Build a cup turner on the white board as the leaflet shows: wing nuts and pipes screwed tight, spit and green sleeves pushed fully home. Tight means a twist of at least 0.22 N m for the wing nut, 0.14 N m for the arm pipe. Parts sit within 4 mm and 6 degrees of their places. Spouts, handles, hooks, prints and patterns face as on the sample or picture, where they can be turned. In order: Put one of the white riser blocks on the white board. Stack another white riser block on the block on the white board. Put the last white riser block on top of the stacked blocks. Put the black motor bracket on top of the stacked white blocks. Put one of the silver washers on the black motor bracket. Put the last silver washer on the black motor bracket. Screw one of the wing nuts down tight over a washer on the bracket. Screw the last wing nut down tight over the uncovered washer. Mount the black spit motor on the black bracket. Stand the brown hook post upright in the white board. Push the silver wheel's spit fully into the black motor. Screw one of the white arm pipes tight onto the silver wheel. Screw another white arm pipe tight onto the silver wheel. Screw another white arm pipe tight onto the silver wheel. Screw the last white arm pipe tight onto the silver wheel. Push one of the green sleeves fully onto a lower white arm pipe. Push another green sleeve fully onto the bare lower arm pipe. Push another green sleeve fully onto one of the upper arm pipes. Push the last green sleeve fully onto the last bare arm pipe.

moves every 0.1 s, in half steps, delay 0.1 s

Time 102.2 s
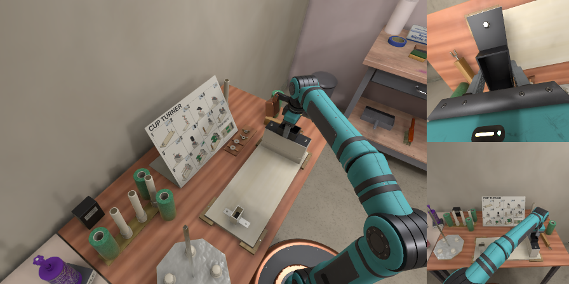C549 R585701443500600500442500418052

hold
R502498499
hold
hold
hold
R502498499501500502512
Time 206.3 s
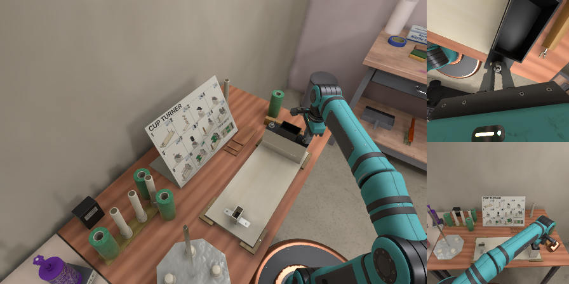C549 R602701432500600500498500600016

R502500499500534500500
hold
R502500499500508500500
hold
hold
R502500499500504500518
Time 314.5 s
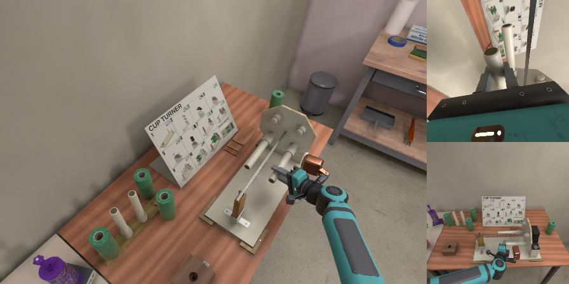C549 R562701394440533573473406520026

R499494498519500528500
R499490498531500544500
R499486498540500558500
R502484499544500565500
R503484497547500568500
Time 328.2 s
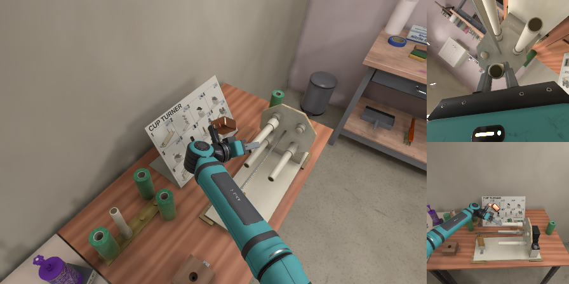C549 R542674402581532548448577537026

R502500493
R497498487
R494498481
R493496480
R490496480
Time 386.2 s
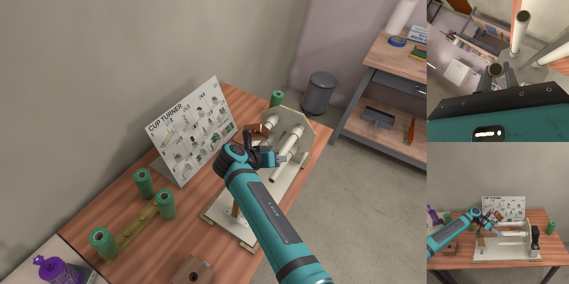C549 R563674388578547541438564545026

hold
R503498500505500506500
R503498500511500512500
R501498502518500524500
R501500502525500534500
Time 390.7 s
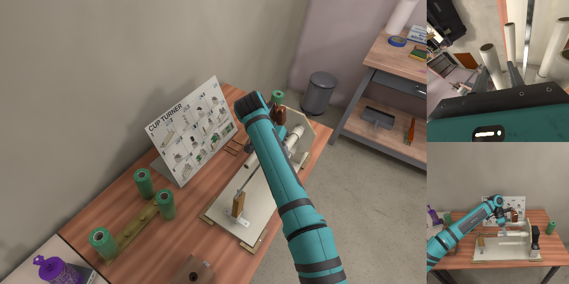C549 R564675393554584494429550550040

R522550489
R525554486
R525538486
R521512487
R502470499
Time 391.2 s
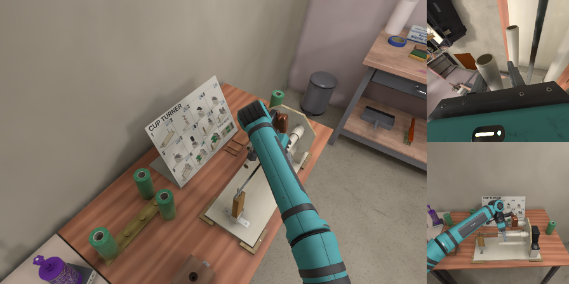C549 R568682391555583493430550550041

R480438510
R468440515
R471470515
R491508505
R509532495
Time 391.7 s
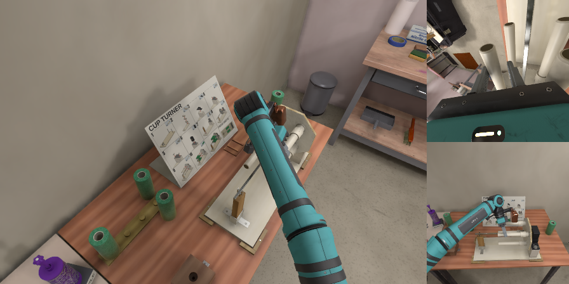C549 R564675393554584494429550550041

R521550487
R525554486
R525538486
R521514487
R500470500
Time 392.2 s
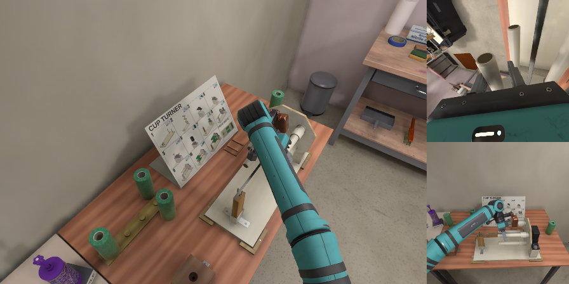C549 R568682391555583493430550550042

R480438510
R468440515
R471472515
R490510506
R509532495
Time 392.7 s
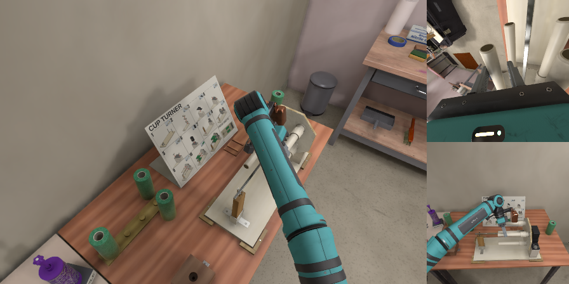C549 R564675393554584494429550550041

R519550488
R525554486
R526538485
R521512487
R502470499
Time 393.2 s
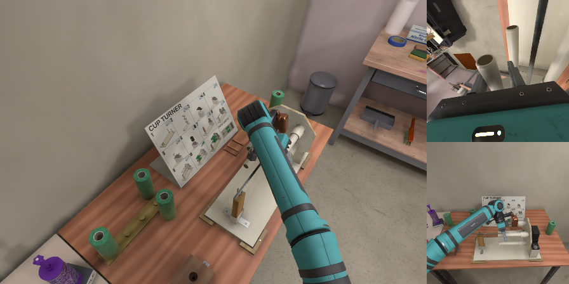C549 R568683391555583493430550550041

R480438510
R468440515
R469468516
R482492510
R493498504
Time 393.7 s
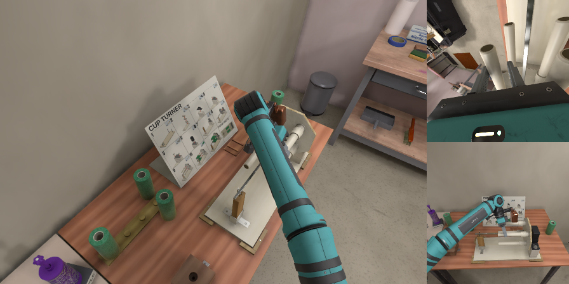C549 R564675393554584493429550550041

hold
hold
hold
R507520496
R516536491
R525552486
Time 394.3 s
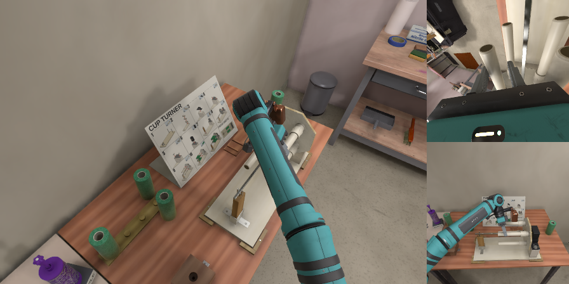C549 R564675393555583493430550550042

R526556485
R526540485
R522520486500500503507
R512498492
R502478496
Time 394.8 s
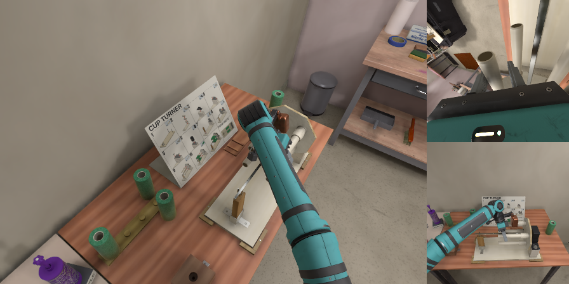C549 R568682391555583493430550550041

R493464498500500500510
R490460498500500500460
R492470499
hold
hold
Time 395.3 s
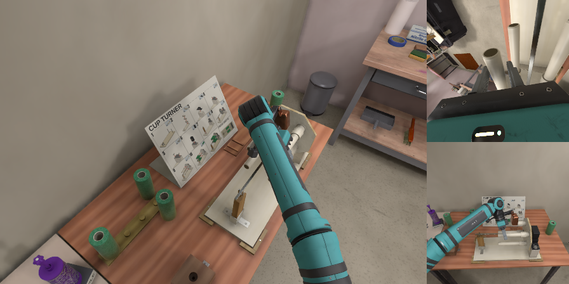C549 R567677391554584493429550550027

R500494497501500502500
R500496497508500509500
R499498498516500521500
R497498500527500537500
R496500501536500550500
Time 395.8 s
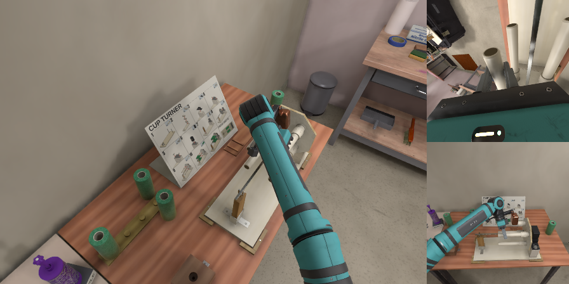C549 R567677391551586495428546551026

R494498502544500560500
R493498504547500565500
R491496502550500568500
R491494502548500567500
R494492502542500559500
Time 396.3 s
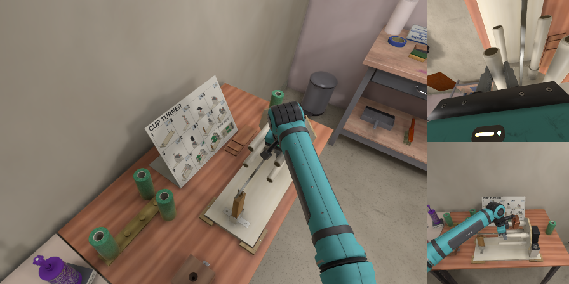C549 R566678392521596517419508558026

R496492501533500546500
R497494500521500530500
hold
hold
hold
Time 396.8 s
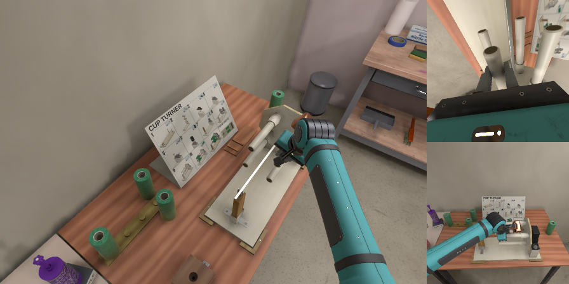C549 R565678392490591539423468555026

hold
R500496497503498503515
hold
hold
R503498497
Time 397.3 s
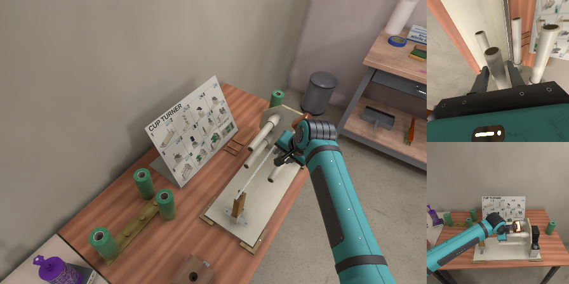C549 R565678392489591540423467555040

hold
hold
R500496497
R502486493
R504474486
R503456473500496497500
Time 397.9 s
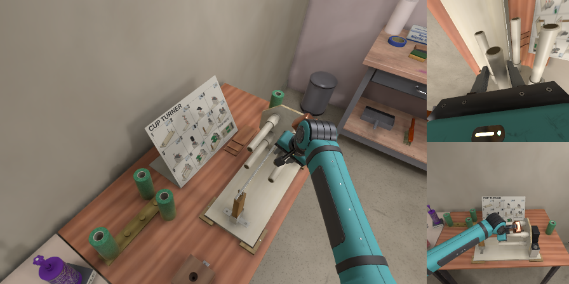C549 R565677392488591540423466554040

R498442459502490493500
R480440441504474480500
R457450421505454466500
R432468405507434451500
R412484397507420438536
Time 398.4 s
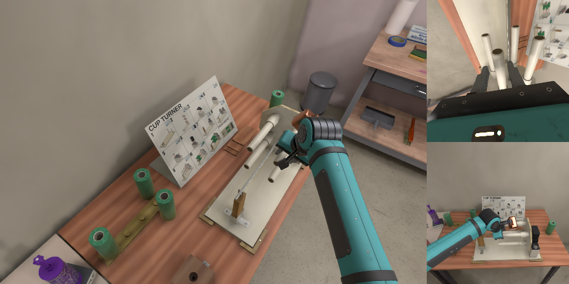C549 R564669386490591541417470548040

R397498401506410431500
R384508413502408429500
R375520434498406428500
R366528450493406429500
R358534463489408427500
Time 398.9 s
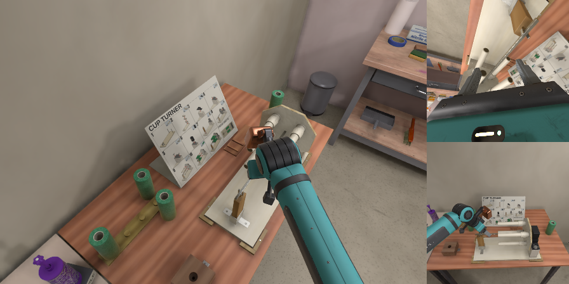C549 R542668366508590543402516487076

R355536468483408427500
R353536469481410426500
R354538471476412425500
R357540477472412426500
R358542487468414424500
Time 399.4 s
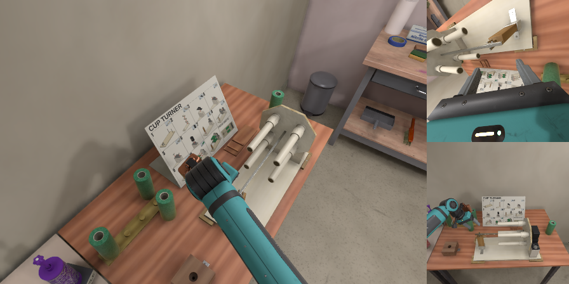C549 R513675360526585545448552432076

R359546504464416425500
R363550520461418425500
R366554533456422426500
R373552537455426428500
R386548537457434436500
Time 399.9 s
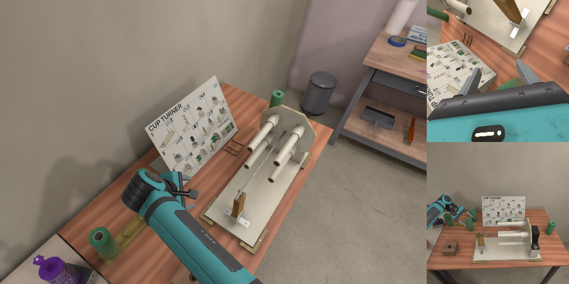C549 R485685361543578545522540411076

R403540532462444445500
R432528523471460461500
R457516514482474473500
R478508506
hold
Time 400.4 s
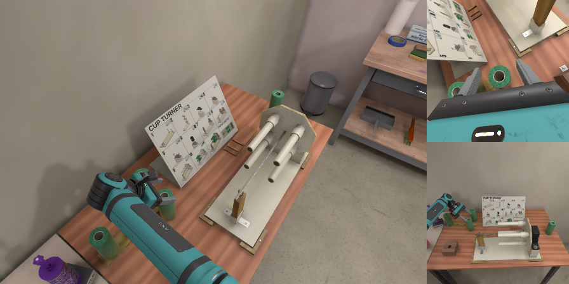C549 R467693368554572545562503421076

hold
hold
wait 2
R500502497
R500508497
R499522496
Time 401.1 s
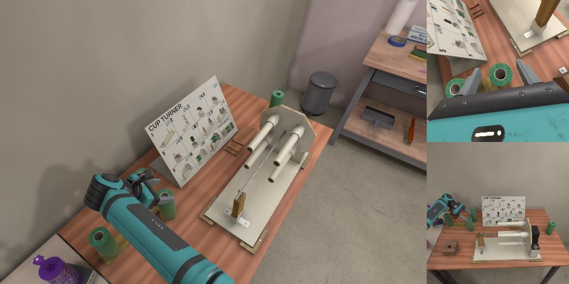C549 R465694368555571545563500423076

R499536496
R499552496
R499566496
R500574497
R502576496
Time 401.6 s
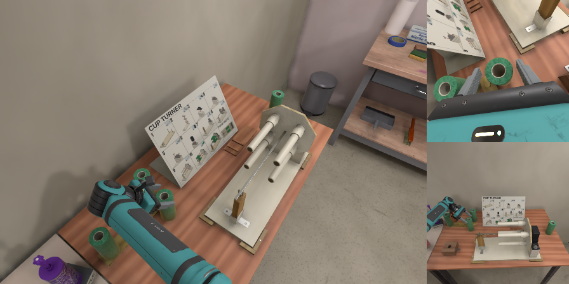C549 R465702368555571545563500423076

R502572496
R502564496
R500554497
R502540499500500500497
R502526499
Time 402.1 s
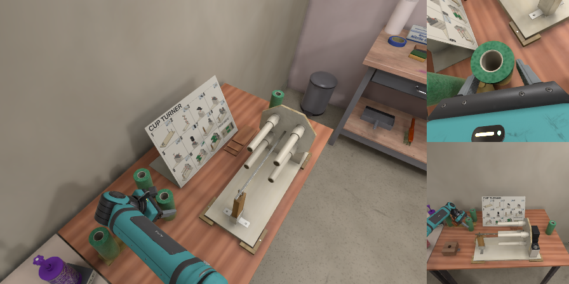C549 R465717368555571545563500423076

R502514499
R500506497498500501497
hold
R500498497500500500497
hold
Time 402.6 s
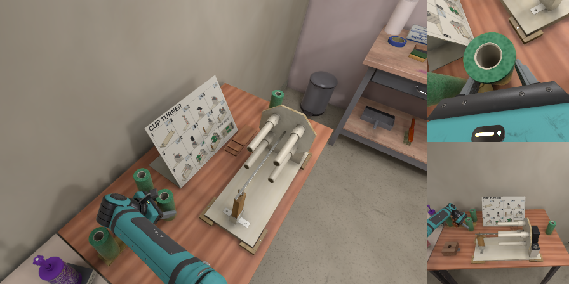C549 R465720368555571545563500423070

R502496499500500500497
hold
R502498499500500500497
hold
R500498497500500500497
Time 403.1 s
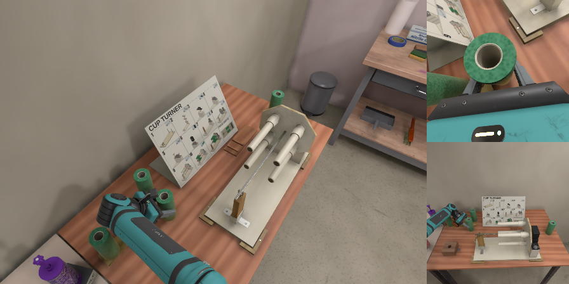C549 R465720368555571544563500423061

hold
R503496497500500500497
hold
hold
R500496497501500502497
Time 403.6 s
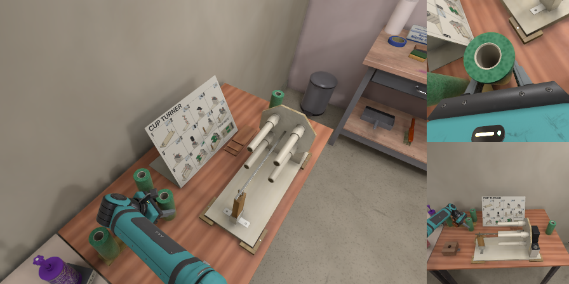C549 R465720368555571544563500423057

hold
hold
hold
R502498499500500500497
R502498499500500500496
R502498499500500500509
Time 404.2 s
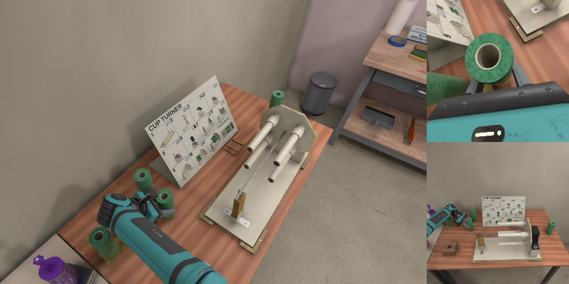C549 R465720368554571545563500423054

hold
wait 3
R502490499
R502482499
R500466497
R502454496
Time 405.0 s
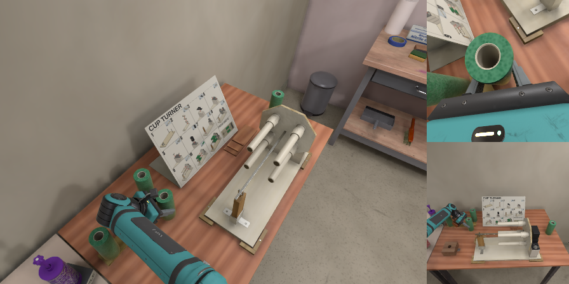C549 R465719368554571545563500423054

R500444497
R503442497
R502450499
R502462499
hold
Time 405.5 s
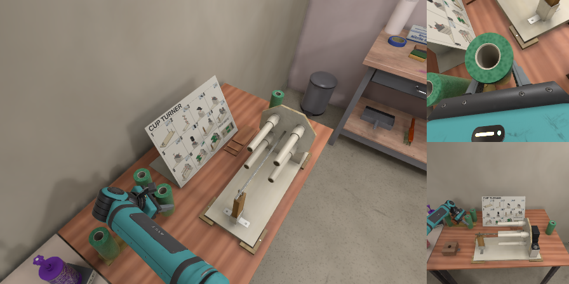C549 R465710368554571545563500423054

hold
R502492496
hold
hold
hold
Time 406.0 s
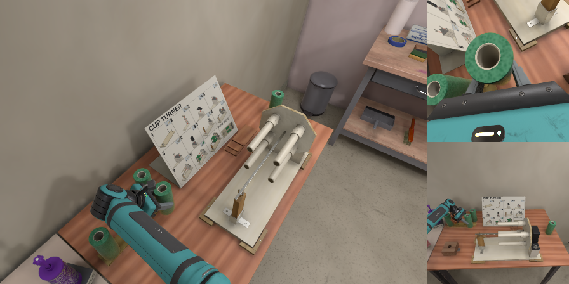C549 R465708368554571545563500423054

hold
R510492499507508502500
R523484501515520505500
R544470504528540510500
R562460507540556515500
R579452508554570519500
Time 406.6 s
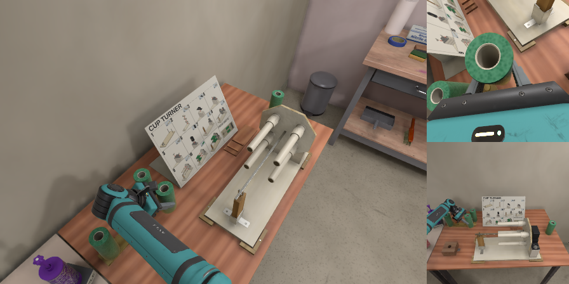C549 R468706368557569544556507418054

R590452509565578520500
R597458510571582520500
R603466511575582519500
R606474511580580518500
R608478511581578516500
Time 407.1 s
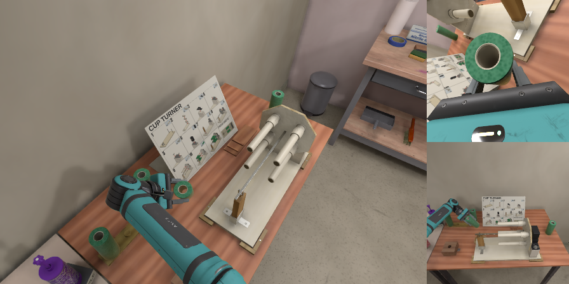C549 R485698370570560539506549413054

R608482511584574514500
R608486511586570513500
R606496511589568510500
R603504511592566507500
R598514512590560506500
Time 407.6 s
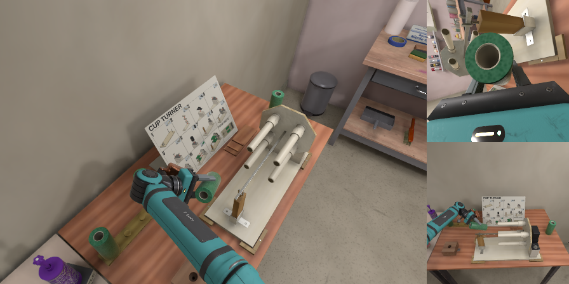C549 R506695373582548531464585462054

R591520513583552504500
R578520519566540503500
R562514522547528502500
R543508521527516500500
R526502517
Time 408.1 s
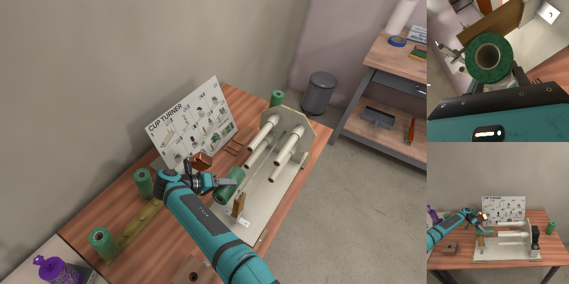C549 R524699377590537523458588523054

hold
hold
hold
hold
R506498498
R509500495500498500500
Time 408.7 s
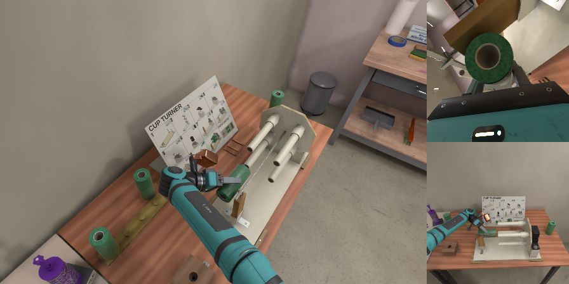C549 R527699379591535522459587529054

R510502494
R510504494503498500500
hold
hold
R503498497
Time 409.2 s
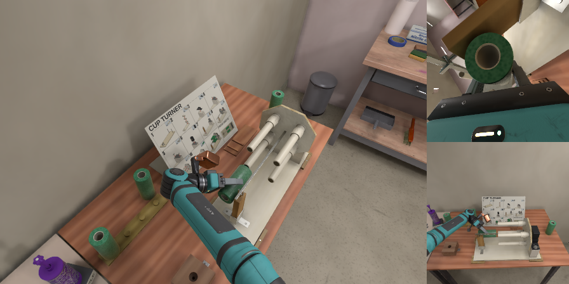C549 R528700379591535523459587529054

hold
hold
R499494498
R494492502
R491490505500502500500
R491490505
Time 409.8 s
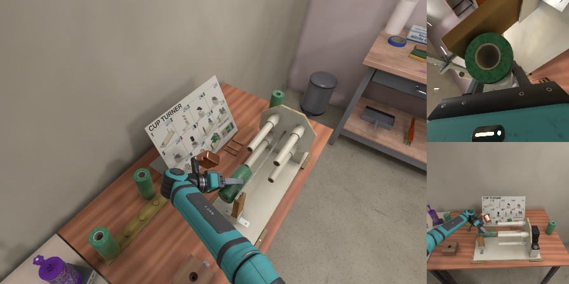C549 R528700379591535523459586529054

hold
R497494500
hold
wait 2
R504496502
R505496506
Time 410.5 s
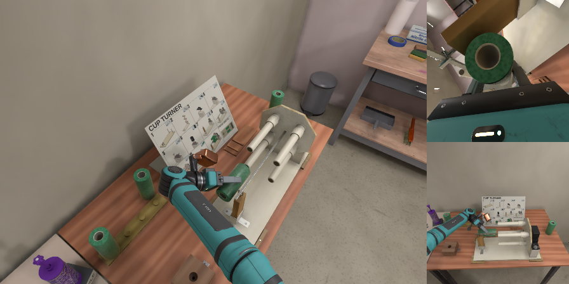C549 R527699380591535522459586529054

R509494513
R510494518
R510494518
R510496515
R508496509500500500500
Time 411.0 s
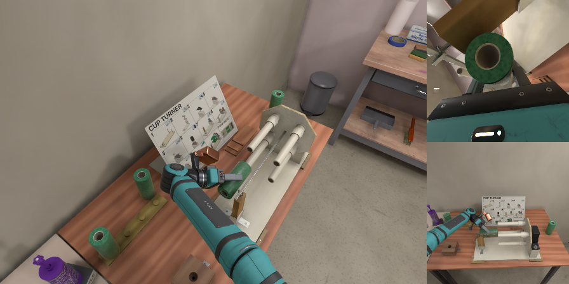C549 R528699383591535522459587529054

R507496505
hold
hold
hold
hold
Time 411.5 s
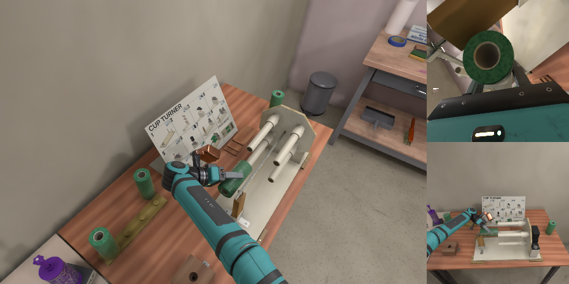C549 R529699384591535522459587529054

hold
R500498494
R496498490
R491498484
R488496481
R488496481
R491496484
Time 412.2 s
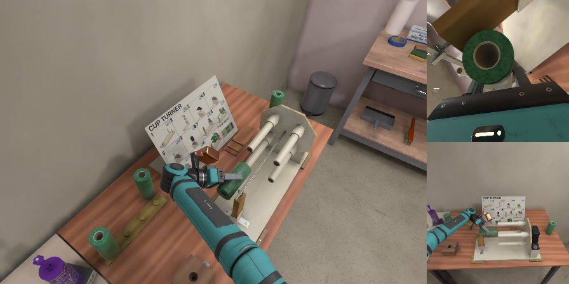C549 R528699383591535522459587529054

R494496487
R496496490
hold
hold
hold
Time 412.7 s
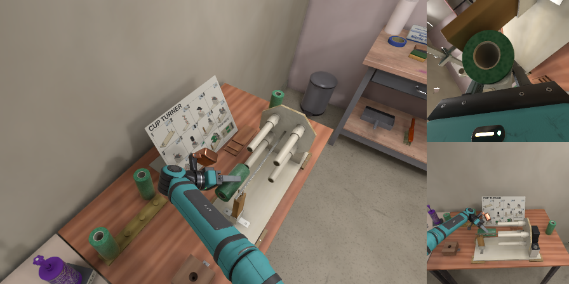C549 R526699381591535522459587529054

R504498502
R508498506
R513498512
R516496518
R516496518
R515496517
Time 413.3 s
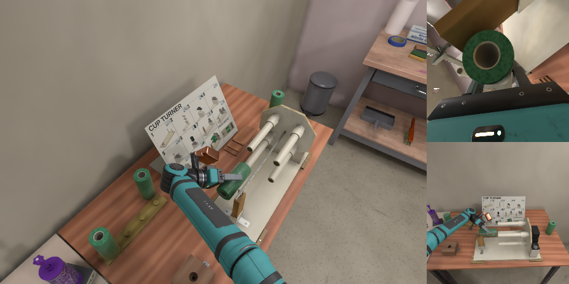C549 R528699382591535522459587529054

R511498512
R508498506
hold
hold
hold
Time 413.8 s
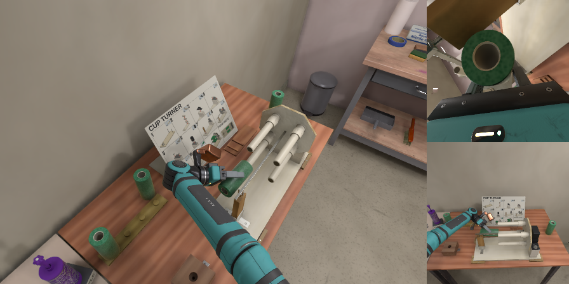C549 R529699385591535522459587529054

R500496497
R499496493500500500496
R495496488500500500509
R491496484500500500509
R488498481
R488498481500500500509
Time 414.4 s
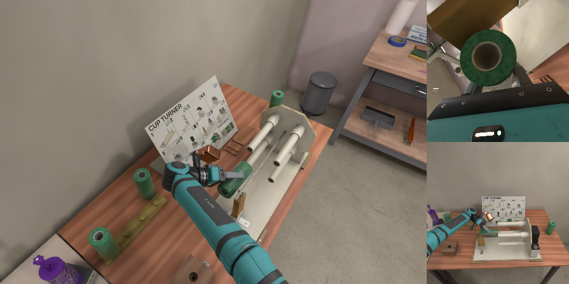C549 R529699384591535522459587529057

R491498484
R494496487
R498496491500500500509
hold
hold
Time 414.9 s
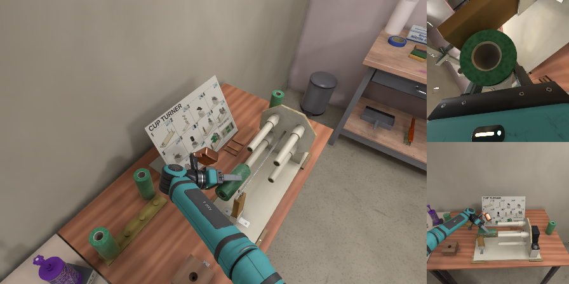C549 R527699381591535522459587529058

hold
R503496500
R507496505502498499500
R512496511
R516498515
R517498517502498499500
R515498517
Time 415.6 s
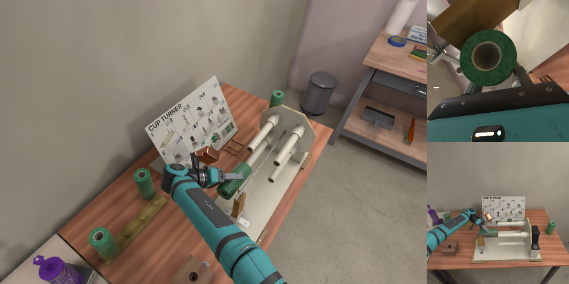C549 R528699383591534523460587529058

R512496511
R508496506
hold
hold
R503498497
R500498494500500500509
